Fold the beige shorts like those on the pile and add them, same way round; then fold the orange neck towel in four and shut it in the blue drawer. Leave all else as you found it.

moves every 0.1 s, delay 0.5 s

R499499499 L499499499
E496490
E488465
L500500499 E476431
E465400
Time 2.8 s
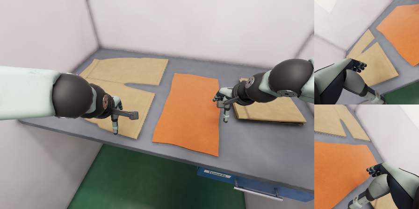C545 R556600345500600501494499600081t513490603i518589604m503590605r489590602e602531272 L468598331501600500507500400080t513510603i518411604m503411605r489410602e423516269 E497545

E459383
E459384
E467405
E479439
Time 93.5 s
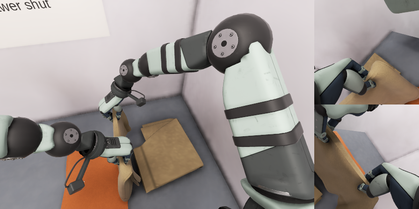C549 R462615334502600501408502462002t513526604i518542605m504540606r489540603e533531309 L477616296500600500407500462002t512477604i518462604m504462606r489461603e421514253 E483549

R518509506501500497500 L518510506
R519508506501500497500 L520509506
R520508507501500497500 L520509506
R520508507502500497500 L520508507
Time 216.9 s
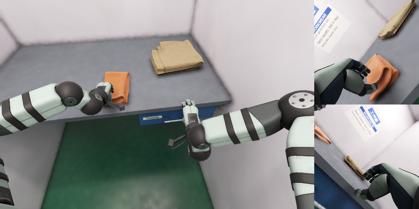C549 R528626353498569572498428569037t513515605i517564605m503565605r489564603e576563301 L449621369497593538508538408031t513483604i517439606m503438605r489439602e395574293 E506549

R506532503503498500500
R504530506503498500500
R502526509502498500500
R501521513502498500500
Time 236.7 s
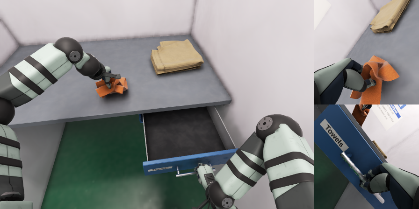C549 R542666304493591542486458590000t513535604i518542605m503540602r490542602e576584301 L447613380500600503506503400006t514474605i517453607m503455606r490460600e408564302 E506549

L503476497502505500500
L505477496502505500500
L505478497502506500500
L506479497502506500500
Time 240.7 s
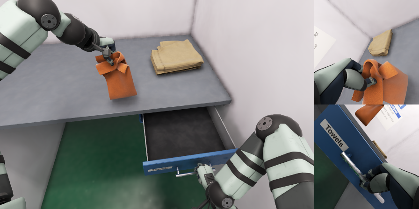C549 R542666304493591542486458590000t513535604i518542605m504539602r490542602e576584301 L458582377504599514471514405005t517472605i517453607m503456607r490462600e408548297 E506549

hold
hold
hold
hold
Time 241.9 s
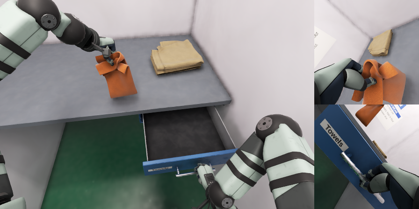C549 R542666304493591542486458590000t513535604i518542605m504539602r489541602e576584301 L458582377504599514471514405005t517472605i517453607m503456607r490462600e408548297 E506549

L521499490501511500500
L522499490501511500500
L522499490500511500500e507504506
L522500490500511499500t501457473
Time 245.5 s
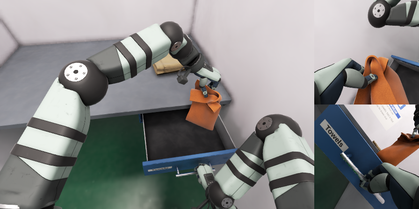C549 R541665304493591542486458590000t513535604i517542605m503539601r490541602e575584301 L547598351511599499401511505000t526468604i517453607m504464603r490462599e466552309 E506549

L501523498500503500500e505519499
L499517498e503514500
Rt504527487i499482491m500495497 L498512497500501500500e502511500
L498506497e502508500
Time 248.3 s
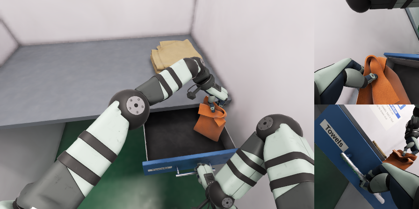C549 R541665304493591542486458590000t513535604i517542605m504539601r489541602e576584301 L558619351510599497403510524000t527467603i517453607m504467602r490462599e484566305 E506549

Lt493463478i498529485m501505497
Lt491469484i498525488m500503498r500499501
Lt490473487i499522490m500502499r500498501
Lt489476489i499521491m500501499
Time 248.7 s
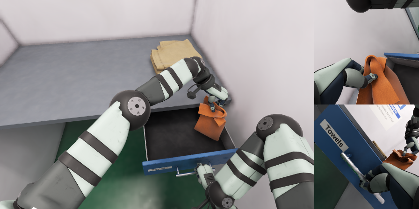C549 R541665304493591542486458590000t513535604i517542605m504539601r489541602e576584301 L558619351510599497403510524000t527467603i517453607m504467602r490462599e485566305 E506549

Lt489478491i499519492m500501499r500499501
Lt489480492i499519493m499501500r500499501
Lt489481493i500518493r500499501
Lt488482493
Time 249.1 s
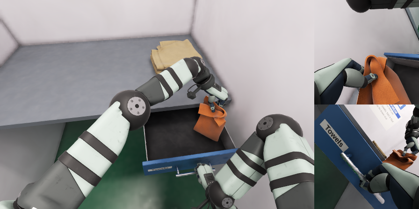C549 R541665304493591542486458590000t513535604i517542605m504539601r489541602e576584301 L558619351510599497403510524000t527467604i517453607m504466602r490462599e485566305 E506549

Lt488482494i500517494m501500500
Lm500499500
Lt489483494
Lm500501500
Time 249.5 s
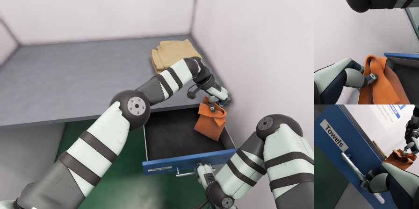C549 R541665304493591542486458590000t513535604i517542605m504539601r489541602e576584301 L558619351510599497403510524000t527467604i517452607m504466602r490460601e485566305 E506549

Li493513495
hold
hold
Li500515494
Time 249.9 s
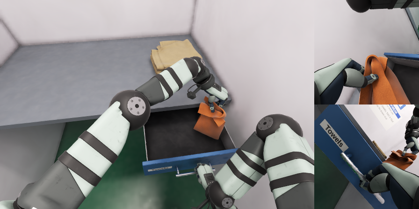C549 R541665304493591542486458590000t513535604i517542605m504539601r489541602e576584301 L558619351510599497403510524000t529470605i521454607m504465603r490460601e485566305 E506549

hold
hold
Li495513495
hold
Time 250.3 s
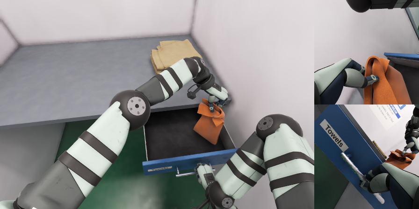C549 R541665304493591542486458590000t513535604i517542605m504539601r489541602e576584301 L558619351510599497403510524000t527471605i519455606m504466603r490460601e485566305 E506549

hold
hold
hold
hold
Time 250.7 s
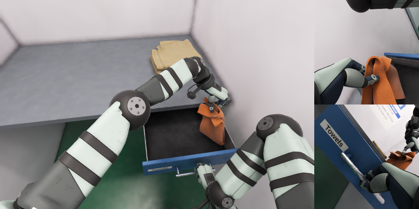C549 R541665304493591542486458590000t513535604i517542605m504539601r489541602e576584301 L558619351510599497403510524000t528472605i523456606m504465604r490460601e485566305 E506549

hold
hold
hold
hold
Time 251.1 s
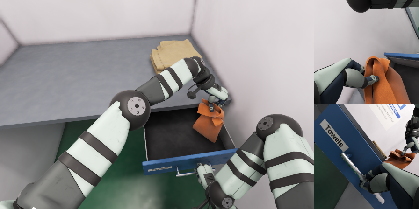C549 R541665304493591542486458590000t513535604i517542605m504539601r489541602e576584301 L558619351510599497403510524000t526472605i520456606m504466603r490460601e485566305 E506549

hold
hold
hold
hold
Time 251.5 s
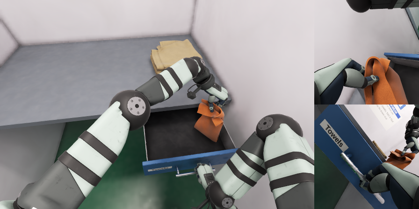C549 R541665304493591542486458590000t513535604i517542605m504539601r489541602e576584301 L558619351510599497403510524000t526472605i520456606m504466603r490460601e485566305 E506549

hold
L497499498501502499500
L497499500502504499500
L496499502503505498500
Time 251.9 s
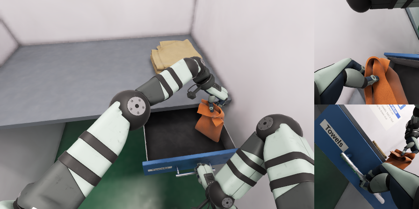C549 R541665304493591542486458590000t513535604i517542605m504539601r489541602e576584301 L558619351510599497403510524000t526472605i520456606m504466603r490460601e485566305 E506549

L496499502504507497500e501510500
L495500502504508496500
L494500502504509496500
Re500497500 L494500500505510496500e509524495
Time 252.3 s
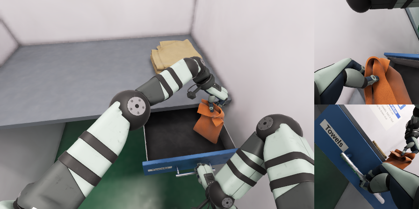C549 R541665304493591542486458589000t513535604i517542605m504539601r489541602e575584301 L558619352510599498404511525000t526472605i520456606m504466603r490460601e485567305 E506549

L494501497505510496500e504515498
L493500496505510496500e496504502
L492500497505509496500e492499505
L491504497503506497500e487497507
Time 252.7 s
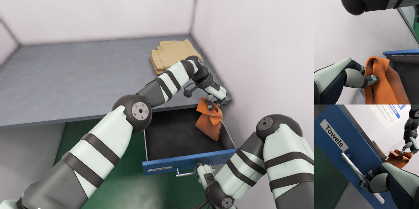C549 R541665304493591542486458590000t513535604i517542605m504539601r489541602e575584301 L557620354514599501407513534000t527471605i519456606m504466603r490460601e486570304 E506549

L489508497501503499500e483492510
L485513495
L482515493500501501500
L481515492
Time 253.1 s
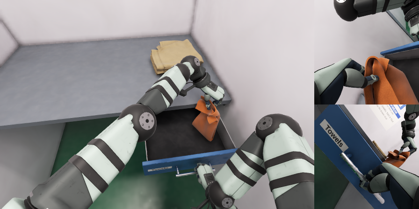C549 R541665304493591542486458590000t513535604i517542605m504539601r489541602e575584301 L556620355520598506414515548000t527471605i519456606m504466603r490460601e488576303 E506549

L482514492500500501500i497513495
L482514493500499502500
L482513493499500503500
L482512493499500503500
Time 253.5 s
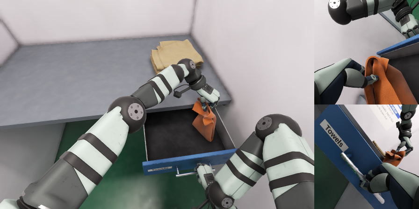C549 R541665304493591542486458589000t513535604i517542605m504539601r489541602e575584301 L553624355522597507417515553000t527471605i519456606m504466603r490460601e480572307 E506549

L482511493499500502500
L481511494499499502500
L481511494499499503500
L482511493499500503500
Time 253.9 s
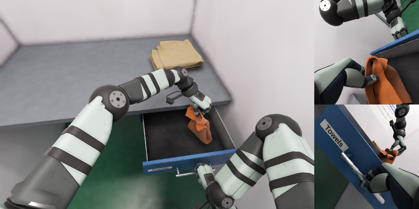C549 R541665304493591542486458590000t513535604i517542605m504539601r489541602e575584301 L546631352520598507416513553000t526470605i516455606m504466603r490460601e471568311 E506549

L482511493500500503500
L483511493499500503500
L483511494499499503500
L483513493499499503500
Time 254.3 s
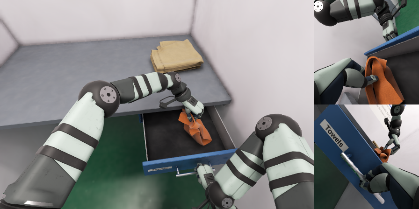C549 R541665304493591542486458589000t513535604i517542605m504539601r489541602e575584301 L538637350516599505416511552000t525470605i515455606m504467603r490460601e466566312 E506549

L483512493499499504500
L483512494499499505500
L483512494499498505500
L484513494499498504500
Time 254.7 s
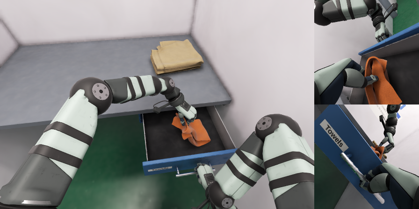C549 R541665304493591542486458590000t513535604i517542605m504539601r489541602e575584301 L531642348512599504415508552000t525470605i515456606m504467603r490460601e462564313 E506549

L484513494499499504500
L484513494498499504500
Rt503527487m500496497r501497499 L484513494498498504500
L486512494499499504500
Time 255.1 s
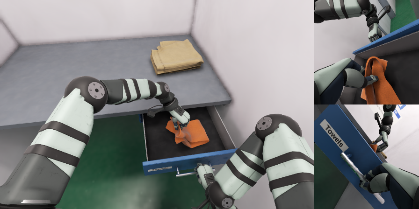C549 R541665304493591542486458590000t513535604i517542605m504539601r489541602e575584301 L525647346507600503414505551000t525470605i515456606m504467603r490460601e459564313 E506549

L488509495499499504500
L491506496
L493504497500499502500
hold
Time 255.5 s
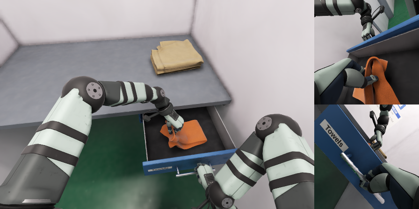C549 R541665304493591542486458590000t513535604i517542605m504539601r489541602e575584301 L518653343500600500413500549000t525470605i515456606m504467603r490460601e457564314 E506549

hold
L499499498
hold
hold
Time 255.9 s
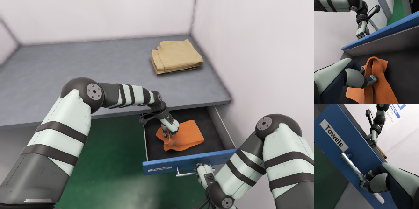C549 R541665304493591542486458589000t513534605i517542605m505539601r489541602e575584301 L513658342496600498412497547000t525470605i515456606m504467603r490460601e456565314 E506549

hold
hold
L498501499500501500500
L498503498500502500500
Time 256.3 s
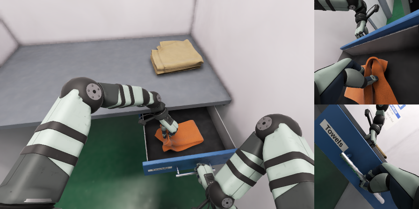C549 R541665304493591542486458589000t513534605i517542605m505539601r489541602e575584301 L512659341494600499412496547000t525470605i515456606m504467603r490460601e456565314 E506549

L497505498500503500500
L497505498499503501500
L497505498
L498504498500502501500
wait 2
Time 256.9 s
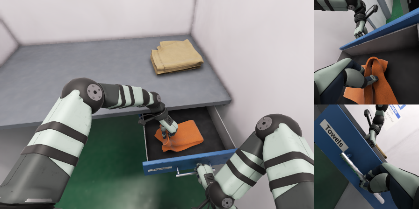C549 R541665304493591542486458590000t513534605i517542605m505539601r489541602e575584301 L512659341494600498412496548000t525470605i515456606m504467603r490460601e457566314 E506549

hold
hold
hold
L500499500
